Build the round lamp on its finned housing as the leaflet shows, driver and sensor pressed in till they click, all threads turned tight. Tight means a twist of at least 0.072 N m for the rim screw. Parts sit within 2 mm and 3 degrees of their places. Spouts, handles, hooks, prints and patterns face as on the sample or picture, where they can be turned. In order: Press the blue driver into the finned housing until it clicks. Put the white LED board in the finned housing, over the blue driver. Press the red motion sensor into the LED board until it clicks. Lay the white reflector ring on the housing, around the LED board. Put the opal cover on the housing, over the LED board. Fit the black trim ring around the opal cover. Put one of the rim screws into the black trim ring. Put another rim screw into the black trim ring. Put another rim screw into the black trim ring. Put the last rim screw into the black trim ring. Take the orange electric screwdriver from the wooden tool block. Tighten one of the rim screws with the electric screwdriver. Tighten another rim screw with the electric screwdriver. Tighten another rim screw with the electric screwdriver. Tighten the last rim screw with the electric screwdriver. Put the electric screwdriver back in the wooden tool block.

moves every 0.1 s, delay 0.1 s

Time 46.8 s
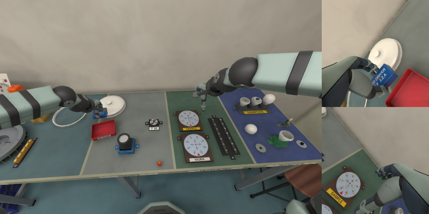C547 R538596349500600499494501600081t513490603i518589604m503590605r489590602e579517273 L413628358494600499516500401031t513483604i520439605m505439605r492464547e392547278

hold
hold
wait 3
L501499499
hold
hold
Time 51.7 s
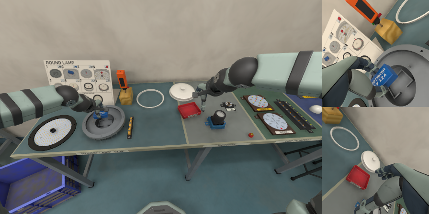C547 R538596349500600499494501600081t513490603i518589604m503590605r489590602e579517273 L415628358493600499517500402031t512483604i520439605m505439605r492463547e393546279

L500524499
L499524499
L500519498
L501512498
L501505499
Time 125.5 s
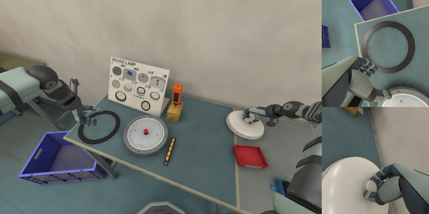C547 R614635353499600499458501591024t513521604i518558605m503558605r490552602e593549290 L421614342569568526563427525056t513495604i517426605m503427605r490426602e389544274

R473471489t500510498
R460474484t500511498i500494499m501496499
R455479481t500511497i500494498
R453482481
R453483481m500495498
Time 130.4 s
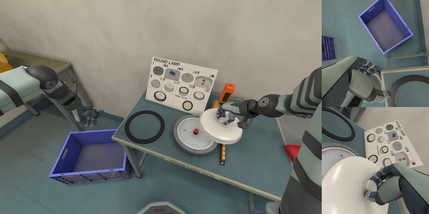C547 R563610334499600499458501591024t513521604i518558605m503558605r490552602e551512277 L421614342569568526563426525056t513495604i517426605m503427605r490426602e390544274

R471512503
R464516504
R461519505
R468522504
R478524502
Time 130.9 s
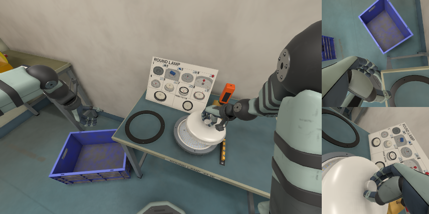C547 R547618337500600499458501591024t513521604i518558605m503558605r490552602e540515282 L421614342569568526563426525056t513495604i517426605m503427605r490426602e390544274

R490521501
R498515500
R501507499
hold
hold
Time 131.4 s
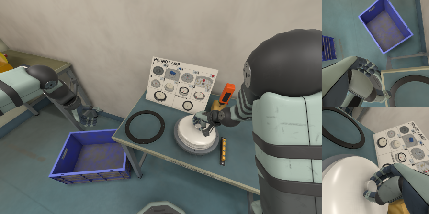C547 R541628337499600499458501591024t513521604i518558605m503558605r490552602e537521287 L421614342569568526563426525056t513495604i517426605m503427605r490426602e390544274

R500502498500500499500
R501505498
R501504498500500499500
hold
hold
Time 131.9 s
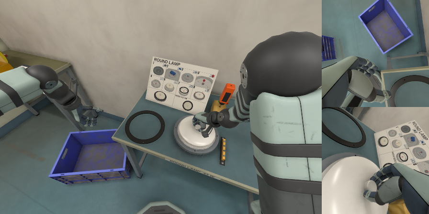C547 R541630337501600499458502591024t513521604i518558605m503558605r490552602e537522288 L421614342569568526563426525056t513495604i517426605m503427605r490426602e390544274

hold
R501500499
R501502499
R501504499
R500504499
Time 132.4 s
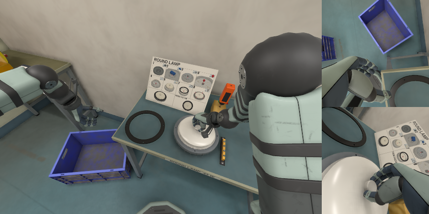C547 R541630337501600499458502591024t513521604i518558605m503558605r490552602e536522289 L421614342569568526563426525056t513495604i517426605m503427605r490426602e390544274

R500503499
R501499499
hold
hold
hold
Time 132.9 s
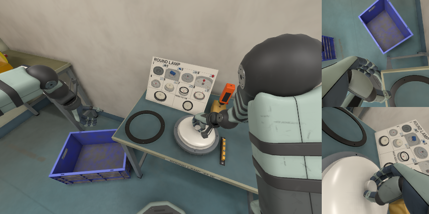C547 R541631337501600498458502591024t513521604i518558605m503558605r490552602e537523289 L421614342569568526563426525056t513495604i517426605m503427605r490426602e390544274

hold
hold
Rt500507498i499496499m500496499
Rt500502500i500499500m500499500
Rt500499500i500501500m500501500
Rr500501500
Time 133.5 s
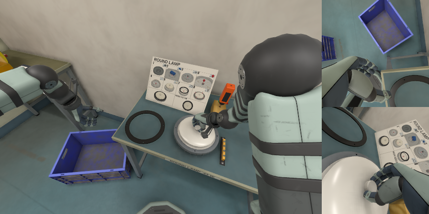C547 R541631337501600499458502591025t512521604i518558605m503558605r490552602e537523289 L421614342569568526563426525056t513495604i517426605m503427605r490426602e390544274

Ri500501500m500501500r500502500
Rt500499500i500501500m500501500
Rt500497500i500503500m500503500r500504500
Rt500493500i500506500m500506500r500509500
Rt500494500r500511500
hold
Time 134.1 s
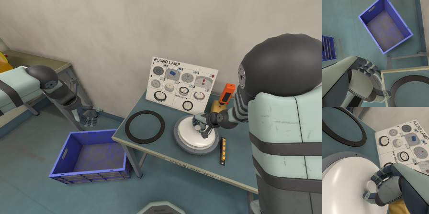C547 R541631337501600499458502591032t512517604i518562605m503562605r490557602e537523289 L421614342569568526563426525056t513495604i517426605m503427605r490426602e390544274

Rr500505500
hold
hold
hold
R500493499 L506503500500499500500
R500486499t500499500i500502500m500502500r500502500 L513508501501497500500
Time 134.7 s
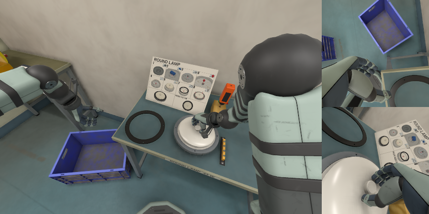C547 R541631337501600498458502591040t512513604i518565605m503565605r490566602e537523289 L421614342569568527563426525056t513495604i517426605m503427605r490426602e390544274

R499479500500501500500t500495500i500505500m500505500r500505500 L522514503502496500500
R497476501499503501500t500492500i500508500m500508500r500508500 L529520504502494501500
R493482505496508503500e497490487 L537526506502492501500
R490492508494513504500e498496493 L540528507502492500500
R489498510493516505500e497499498 L534530506502493500500
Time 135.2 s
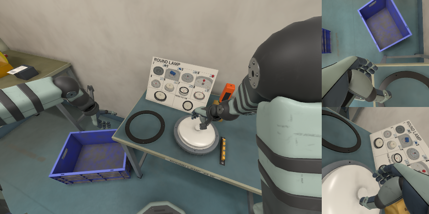C547 R538621339498600495466504594054t512506604i518573605m503573606r489573602e534517282 L436625345565567536561426529056t513495604i517426605m503427605r490426602e393548280

R488500509492517505500e501500501 L525529504502495500500
R488499508492516505500e501501502 L514523501501497500500
R488499508493516505500 L506516499
R488499508493516505500 L501508499
R488500509493516505500 L500502499
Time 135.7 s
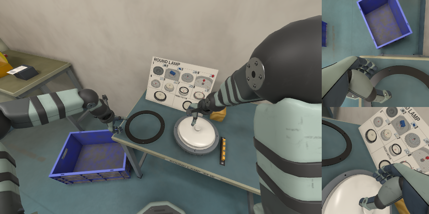C547 R531621344486597483496517598056t512505604i518573605m503573605r489574602e533517281 L445638347562567541559426532056t513495604i517426605m503427605r490426602e398554287

R488500509492516505500
R488500508492516505500
R489500508493517505500
R489500508493517505500
R489499508493516506500
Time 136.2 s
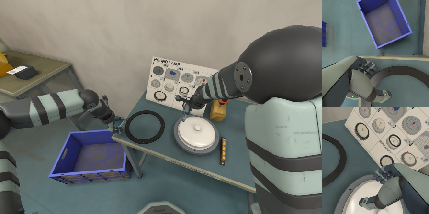C547 R523621349470592476524532592056t512505604i518573605m503573605r489574602e531519284 L445638347562566541559425532056t513495604i517426605m503427605r490426602e398555287

R489500508493516505500
R489500508492516505500
R488500508492516505500
R489500507493516505500
R489500508493516505500
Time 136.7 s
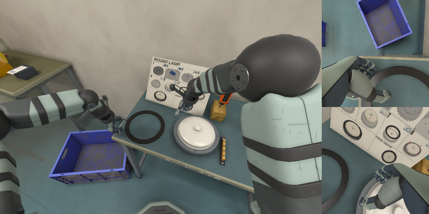C547 R516621353454585475546547575056t512505604i518573605m503573605r489574602e533523288 L445638347562567541559425532056t513495604i517426605m503427605r490426602e398555287

R488500507493516506500
R489500508492517506500
R489500507492516505500
R489501507493516505500
R488501507493516505500
